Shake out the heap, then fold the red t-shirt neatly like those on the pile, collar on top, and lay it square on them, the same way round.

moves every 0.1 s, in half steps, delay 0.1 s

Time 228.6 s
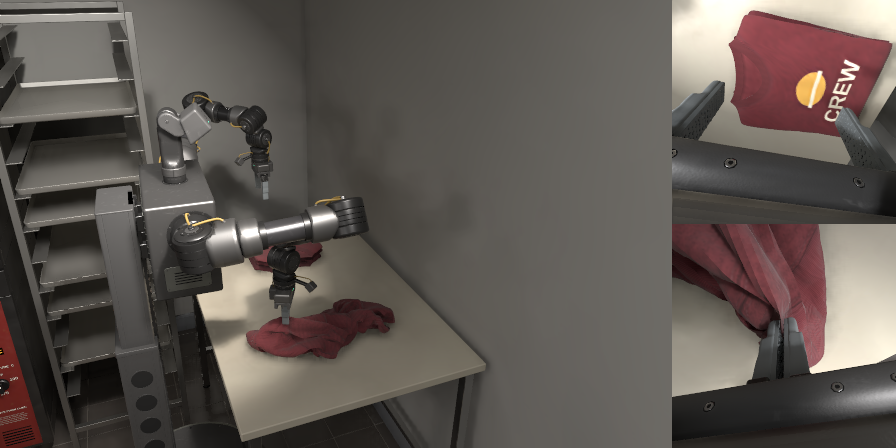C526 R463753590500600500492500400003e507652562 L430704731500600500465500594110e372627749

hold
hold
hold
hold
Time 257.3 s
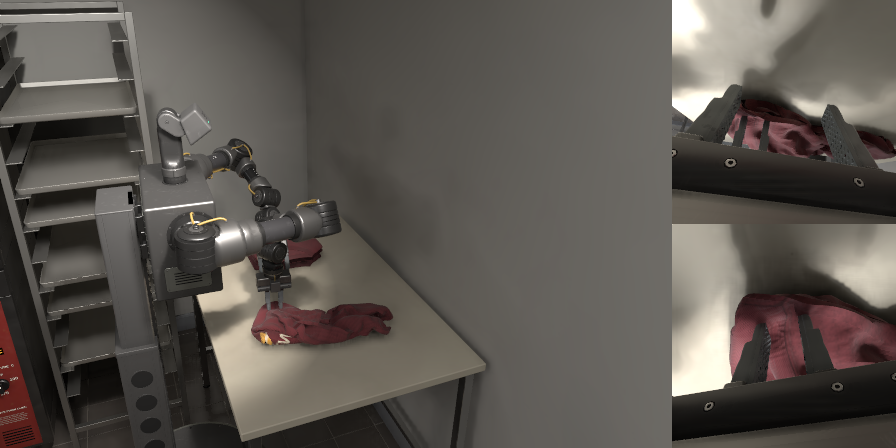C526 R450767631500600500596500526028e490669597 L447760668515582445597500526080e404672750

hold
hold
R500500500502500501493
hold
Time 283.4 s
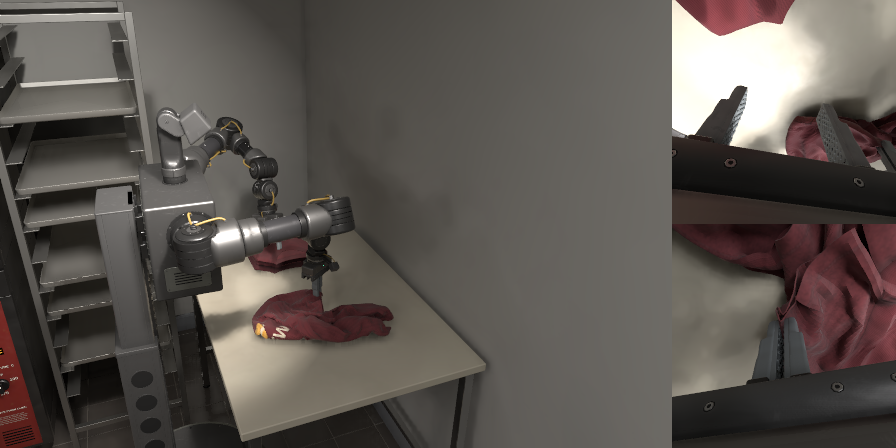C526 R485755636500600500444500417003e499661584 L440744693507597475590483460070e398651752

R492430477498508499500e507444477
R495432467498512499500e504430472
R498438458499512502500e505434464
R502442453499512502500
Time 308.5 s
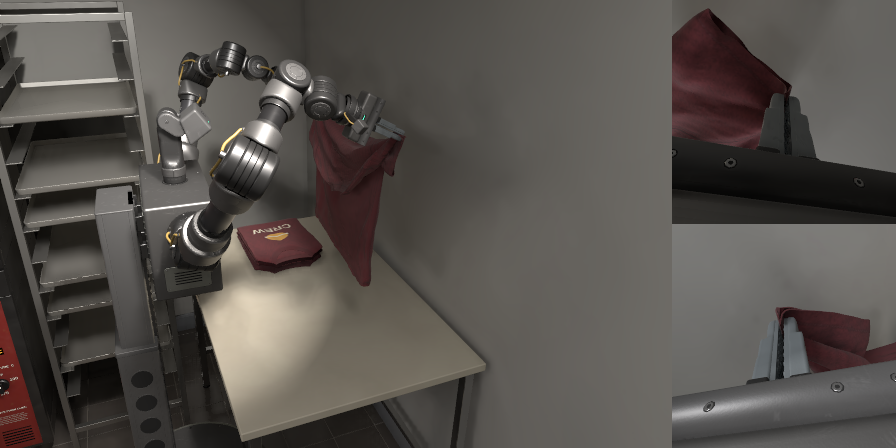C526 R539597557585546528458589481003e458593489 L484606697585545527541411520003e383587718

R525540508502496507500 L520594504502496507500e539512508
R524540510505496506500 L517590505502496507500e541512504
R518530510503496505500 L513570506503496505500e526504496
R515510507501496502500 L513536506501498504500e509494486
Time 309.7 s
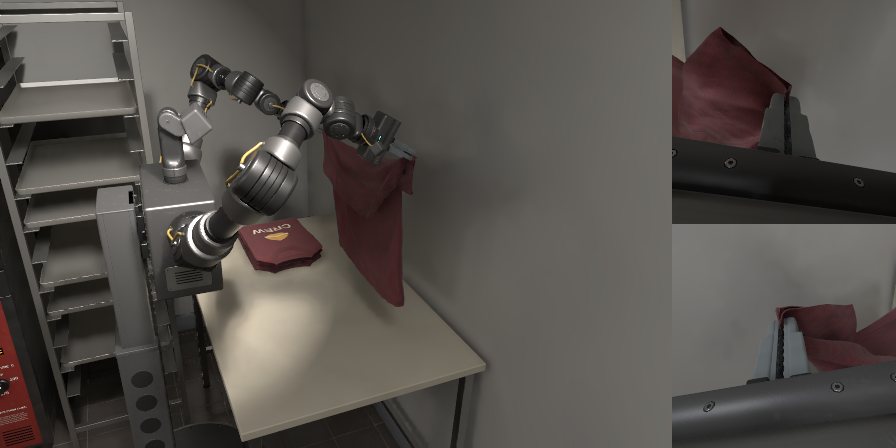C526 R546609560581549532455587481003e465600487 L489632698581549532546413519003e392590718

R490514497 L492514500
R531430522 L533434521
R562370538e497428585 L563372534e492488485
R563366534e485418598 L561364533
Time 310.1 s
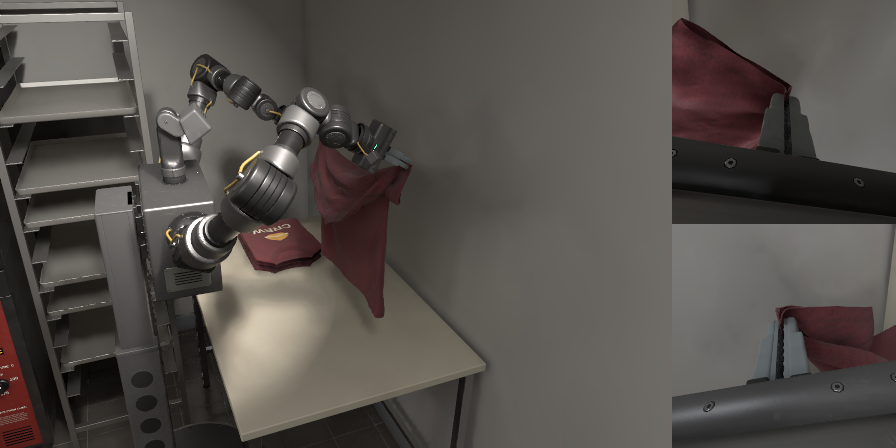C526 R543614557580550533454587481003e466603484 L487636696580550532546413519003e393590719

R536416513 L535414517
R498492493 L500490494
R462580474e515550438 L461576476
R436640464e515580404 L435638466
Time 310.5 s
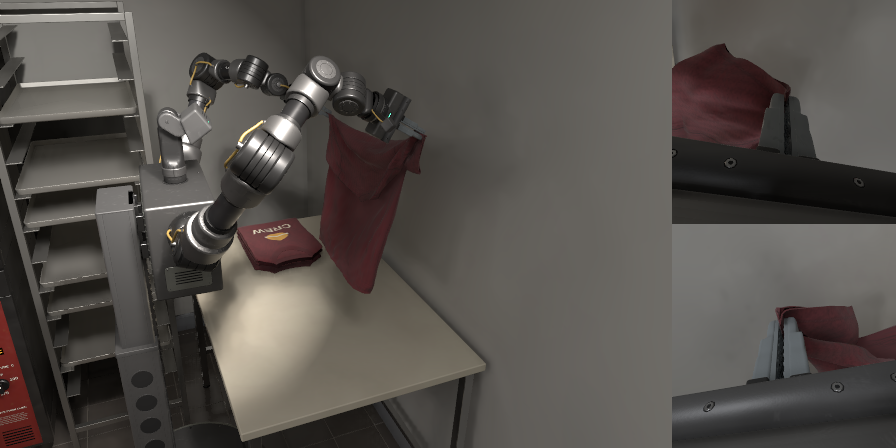C526 R550599562580550533454587481003e464593496 L494621700580550532546413519003e392588716

R438634469 L437636472
R467572486 L466570488
R504490507 L504490507
R540408525e500448556 L543410524e490492493
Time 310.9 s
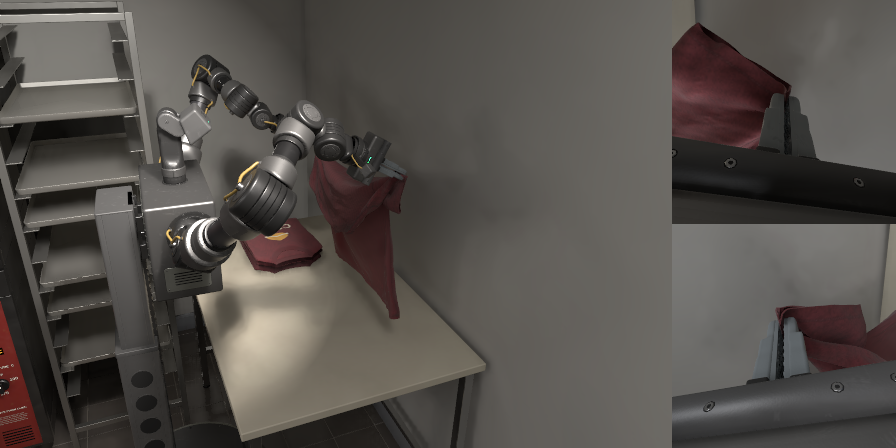C526 R540620556581549533455587481003e465606480 L484642695581549532546413518003e394590719

R565358534e490418593 L565358533e494484479
R554374527e485426590 L556374528e501484475
R526436510e490462547 L528436513
R490520491e508516481 L490518493
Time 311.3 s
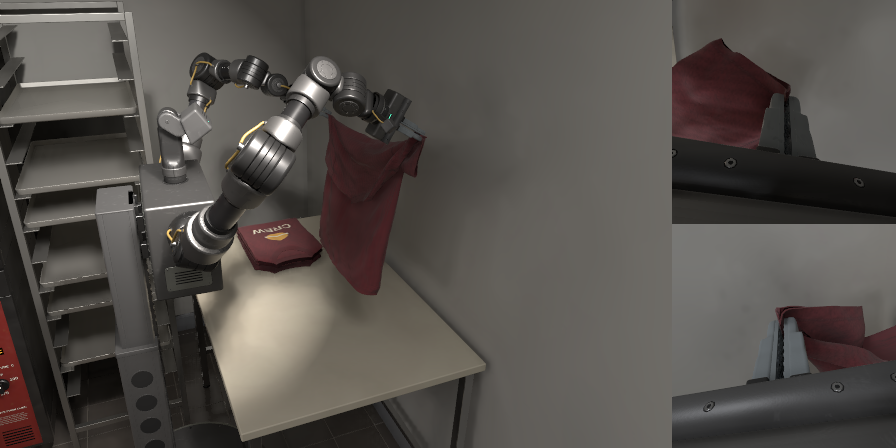C526 R551596562580550533453586481003e464593496 L495619701580551532547414519003e393588716

R452602471e515564423 L452600473
R432648462e508584400 L431648464
R444616472 L445614475
R474550490 L475546492
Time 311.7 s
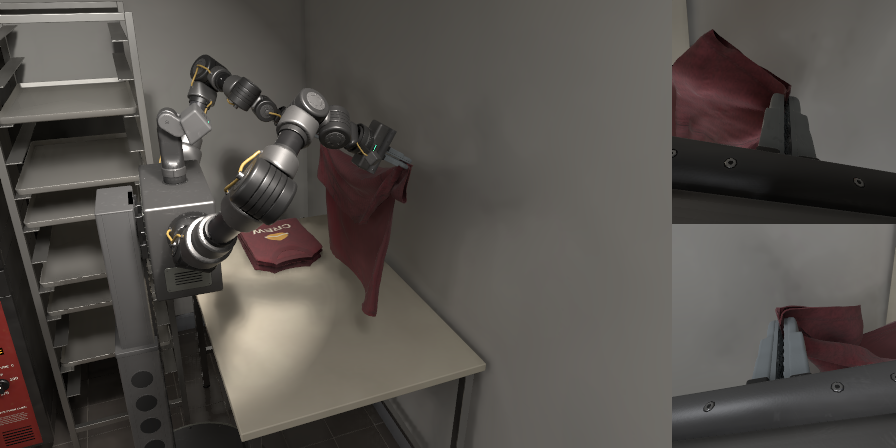C526 R542617557581549533455587481003e465603484 L486640696581549532546413518003e393590718

R510476509 L509478511
R537420522 L537424522
R535424521 L536424519
R516464509 L517462507
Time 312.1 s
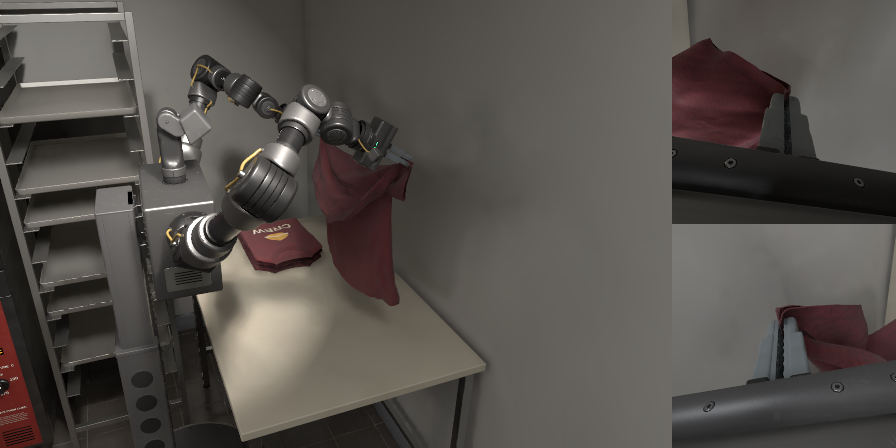C526 R544612558580550533454587481003e466602485 L488635697580550532547414519003e393590719

hold
hold
hold
hold
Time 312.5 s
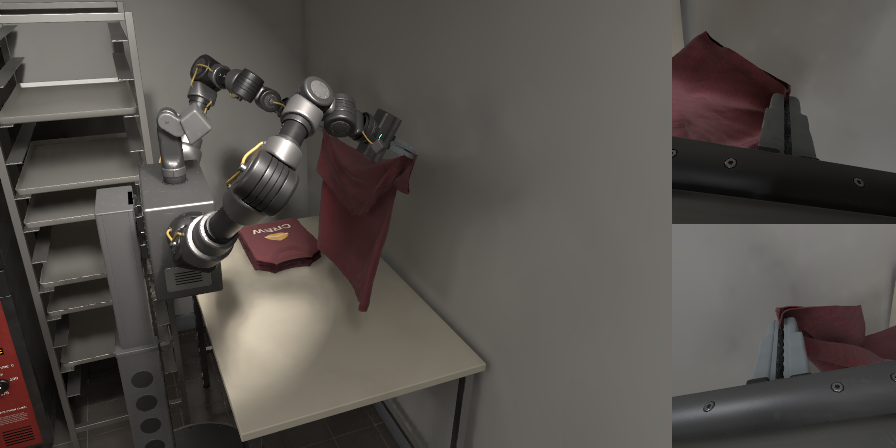C526 R546608559580550533454587481003e466600488 L490630697580550532546413519003e393590719

hold
hold
hold
R501498498 L498498499
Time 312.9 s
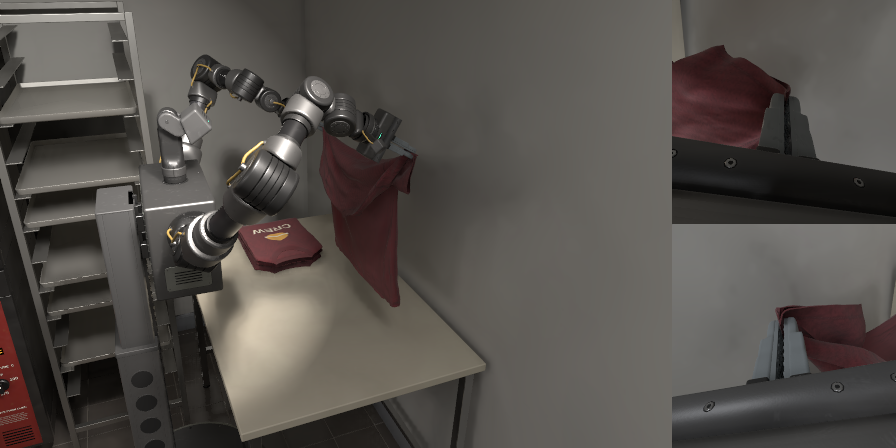C526 R546608560580550533454587481003e466600488 L490631698580550532546413519003e393590719

hold
hold
hold
L499500502
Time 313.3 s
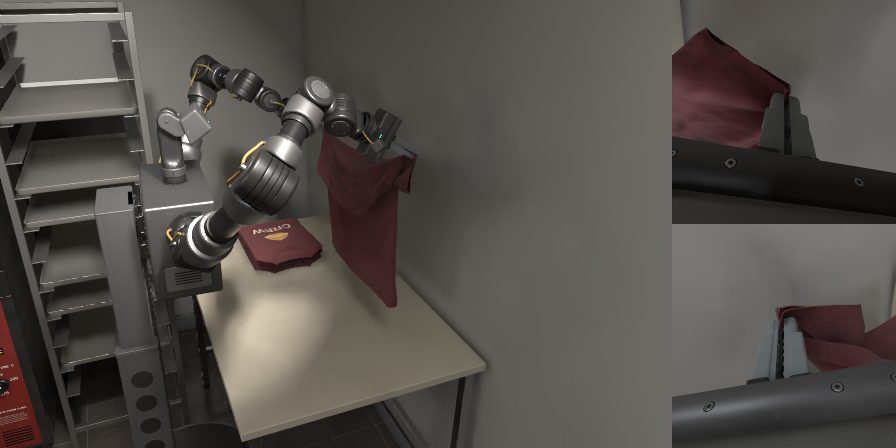C526 R546608559580550533454587481003e466600488 L490630698580550532546413519003e392590719

R498500499
hold
hold
hold
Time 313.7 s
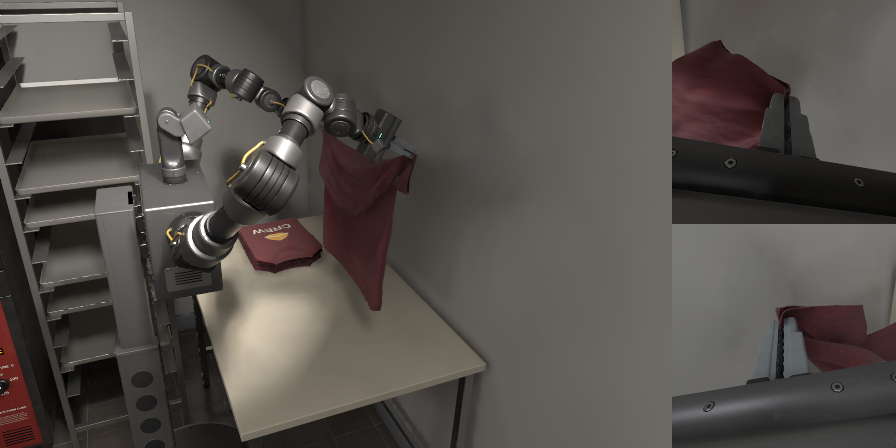C526 R546608559580550533454587481003e466600488 L490630698580550532546413519003e392590719

hold
hold
hold
hold
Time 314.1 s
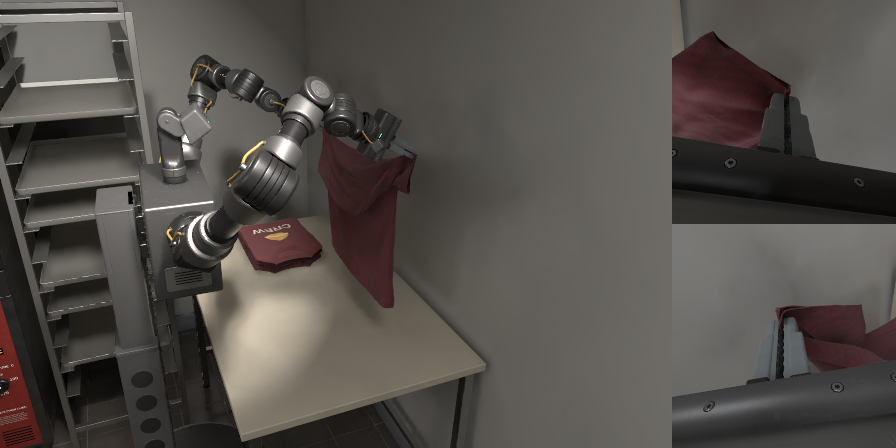C526 R546608559580550533454587481003e466600488 L490630698580550532546413519003e392590719

hold
hold
hold
hold
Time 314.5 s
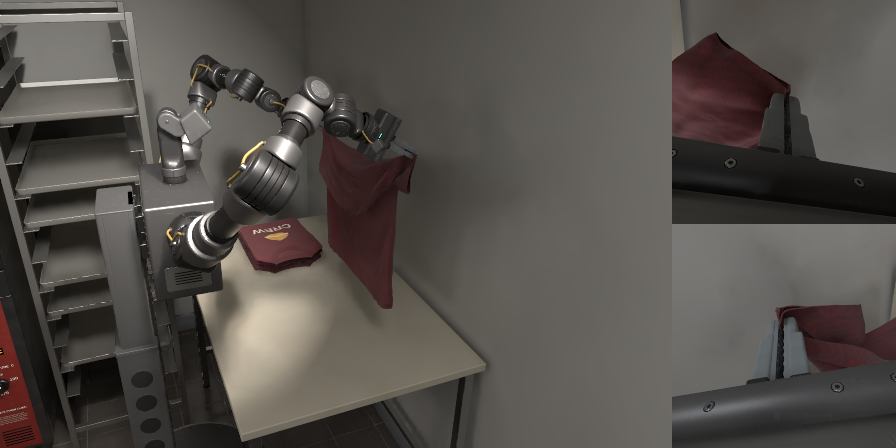C526 R546608559580550533454587481003e466600488 L490630698580550532546413519003e393590719

hold
hold
hold
hold
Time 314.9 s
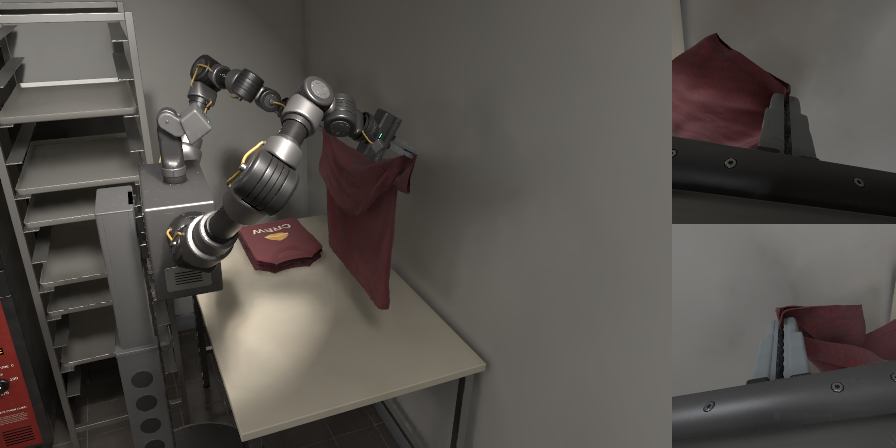C526 R546608559580550533454587481003e466600488 L490630698580550532546413519003e393590719

hold
hold
hold
hold
hold
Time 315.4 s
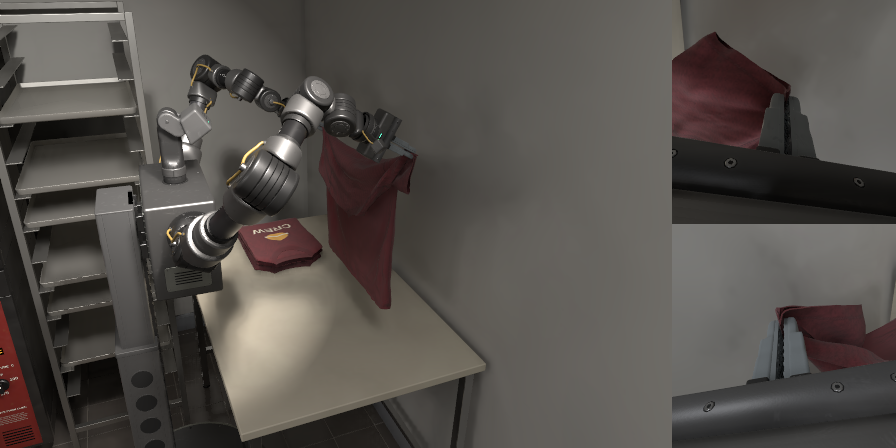C526 R546608559580550533454587481003e466600488 L490630698580550532546413519003e393590719

hold
hold
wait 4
R519500508 L519502508
R539504516 L539504516501500498500e523506501
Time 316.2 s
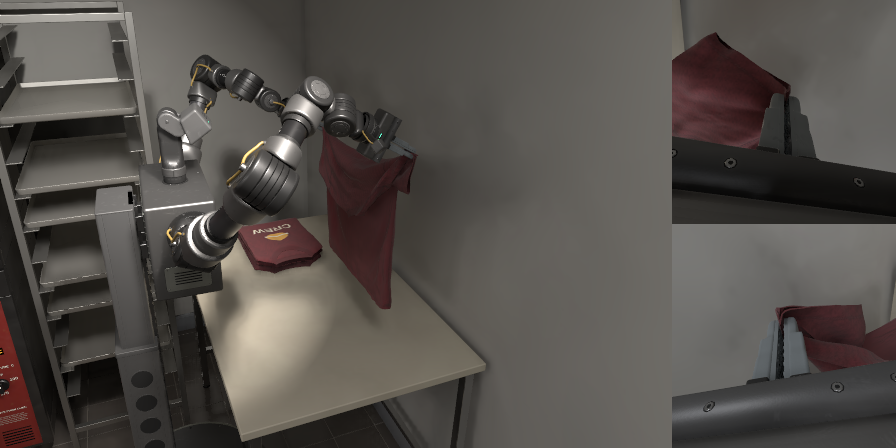C526 R546608559580550533454587481003e466600488 L490630698580550532546413519003e393590719

R563510528501500496500 L561510527501500496500e535514502
R578514532 L575514534501500496500e544522505
R582518533502500494500 L581518535501500496500e550528507
R579520535504500495500 L579520535502500494500e552530508
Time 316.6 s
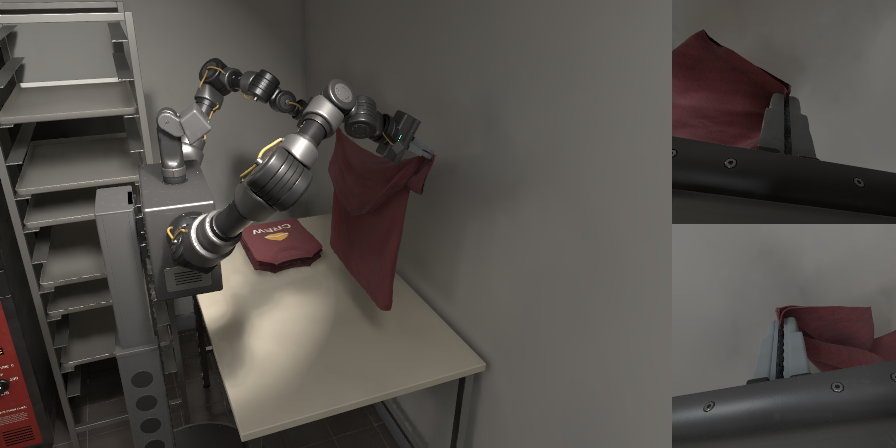C526 R560610565581549533455587481003e472600494 L504633704581549533545413518003e400593719

R574526531504502495500 L574524531502500492500e550532507
R572530530502500494500 L572528530502500492500e550534507
R570536530502500492500 L572536530502500494500e548536506
R568542529504500493500 L570544530502500494500
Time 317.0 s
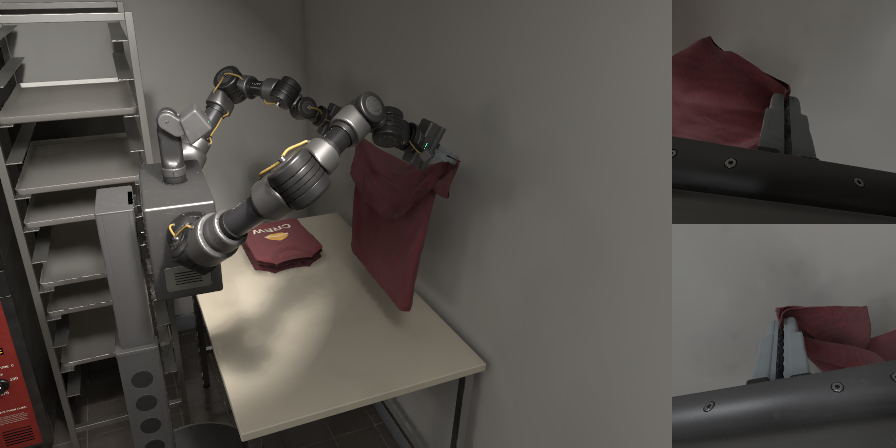C526 R577616572583545534458589483003e481604503 L520639711583545533542411517003e411600721

R563552526 L563552526502500494500
R556558523501500496500e532528524 L554560523
R545564518 L544568520
R537570516 L537574516501500498500
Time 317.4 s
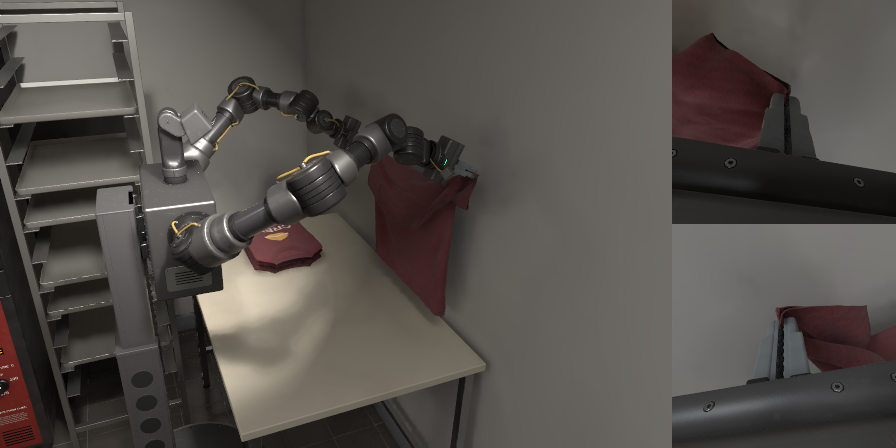C526 R589627577584543534460590484003e489610509 L533649715584543534540410517003e421609722

R528576513 L530576511e531542507
R517580507500500500500 L519576506e525538506
R495582496498500508500 L498572499498500508500e515528507
R469580484495500515500 L476566490493500517500e507516504
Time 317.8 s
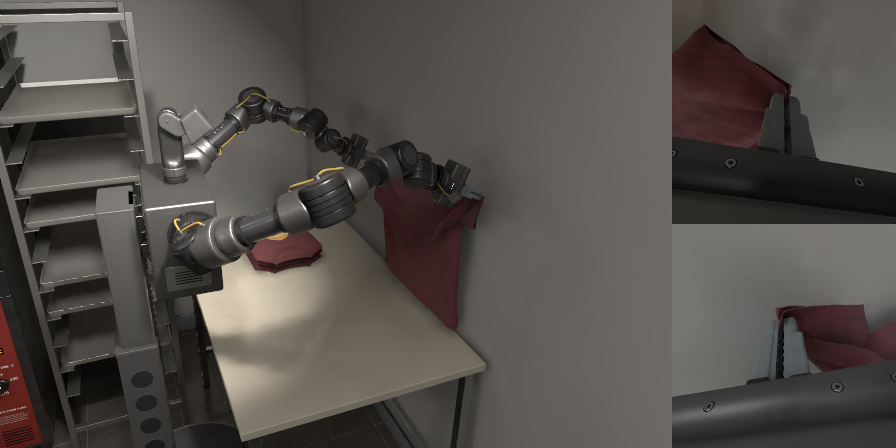C526 R595643580584543534461590484003e495618510 L540665718584543534539409516003e428618723

R446568477492500519500 L459552483492500519500e496504505
R435560474493500517500 L448544480493500517500e492498506
R432552471493500515500 L446536477493500515500
R430552470493500515500 L444534477493500515500
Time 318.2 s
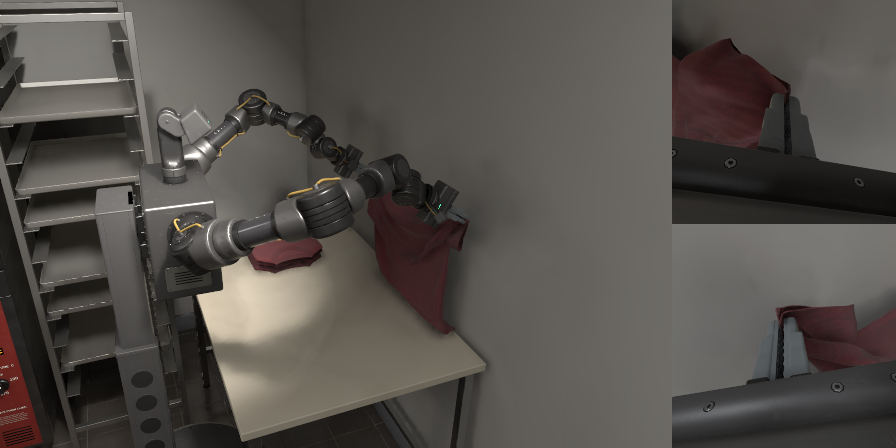C526 R586659576578553532451585480003e494621504 L532678715578554532550416520003e428620725

R430548470493500515500e480500463 L446532477494500513500
R428548470493500515500e479498464 L446532477494500513500
R426546469493500515500e481502465 L444530477496500513500
R426544469493500515500e483504466 L442530478495500515500
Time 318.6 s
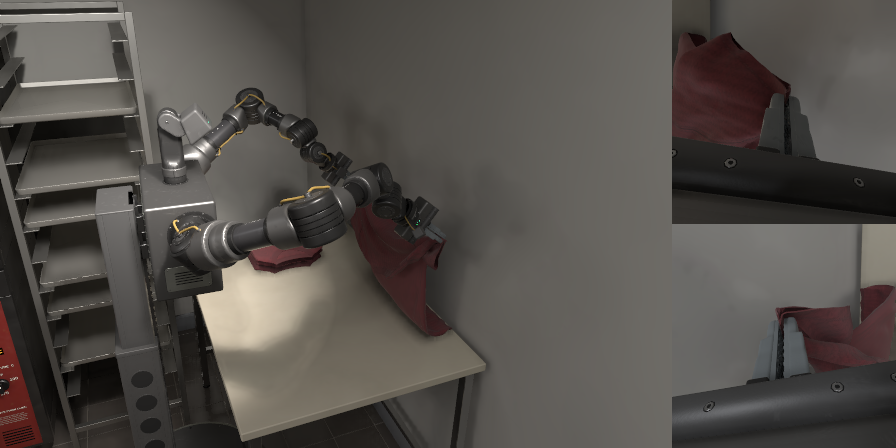C526 R571670570572562529442578476003e490622496 L521686710573563529558422524003e425619726

R428548468493500515500e484506470 L444532479493500515500
R430552470495500517500 L446536477493500517500
R432554471494500519500 L446538477493500517500
R432552471492500519500 L446536477493500517500e499494498
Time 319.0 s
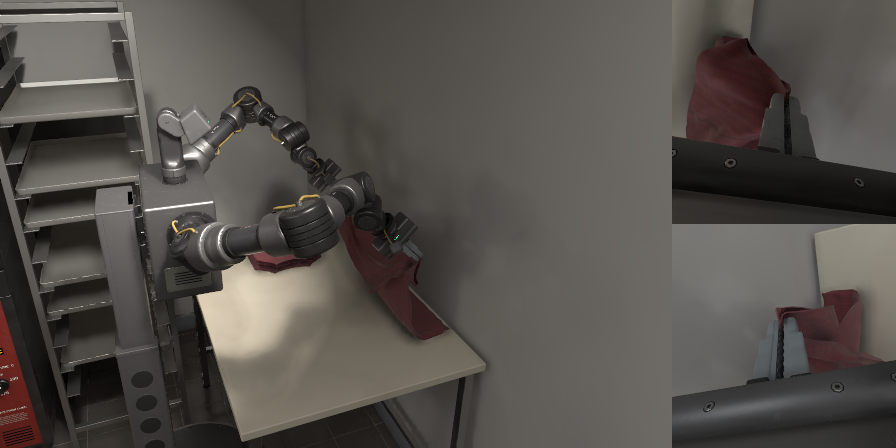C526 R553682562564572526433569473003e487624489 L507694705564572526567431527003e424618727

R430554470490500518500 L446538477492500519500
R430552470492500519500 L444536477492500519500
R430552470492500519500e490506484 L444534479492500519500
R428552470492500519500 L444534477492500519500
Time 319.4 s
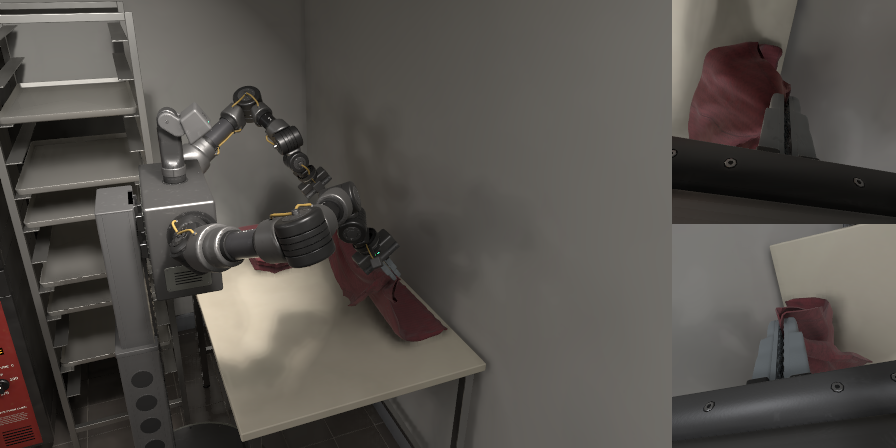C526 R540692557555580523426560470003e485626484 L497701701556580522574440530003e423618727

R428550470492500519500 L442534476492500519500
R428548470492500519500 L442534476492500519500
R428550470492500519500 L442534476492500519500e503500497
R430548470492500519500 L444532477493500517500
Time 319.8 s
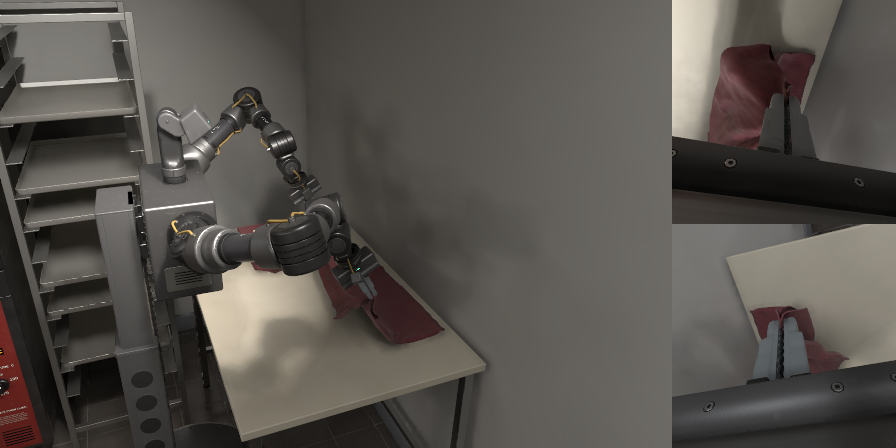C526 R522704550543589518418547467003e483629480 L483709695543589517582454533003e423619728

R446534477494500513500 L457522483496500513500
R467520486495500509500 L472514489497500510500
R485510493e499494504 L487506494
L496502499
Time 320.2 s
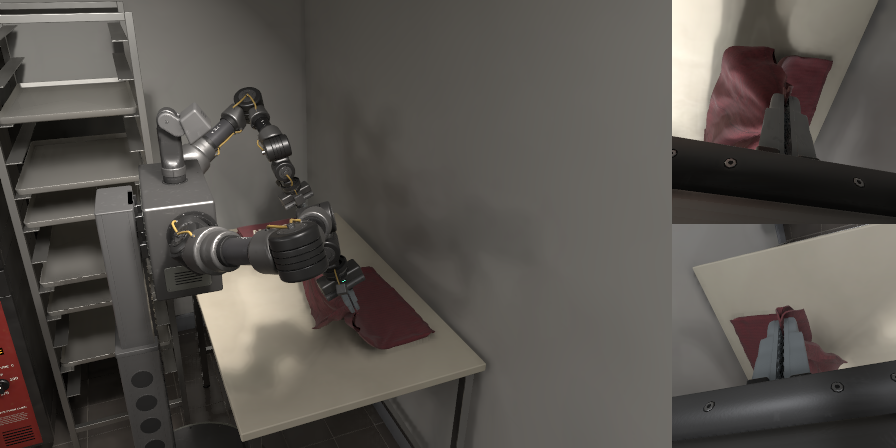C526 R513711546536592515415539465003e482631478 L475713692536592514586462535003e424619728

hold
hold
R498498499
L500500500499500502500
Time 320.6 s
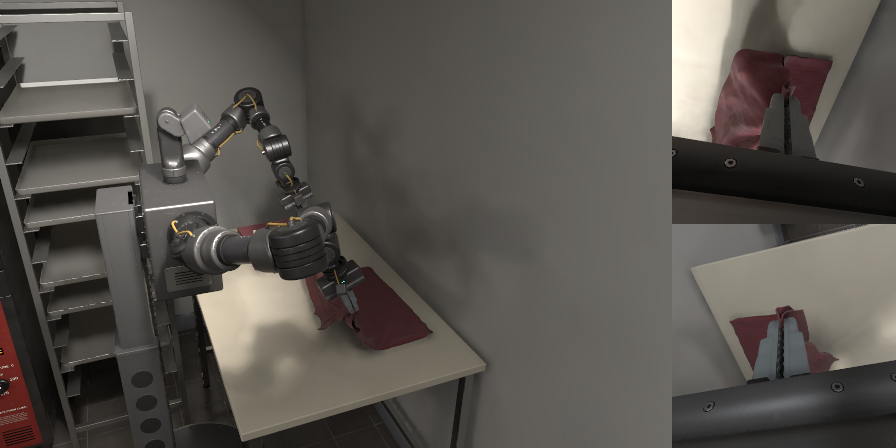C526 R512711546535593514414538465003e482630478 L475714692535593514586462535003e424619728

hold
hold
hold
R500500500
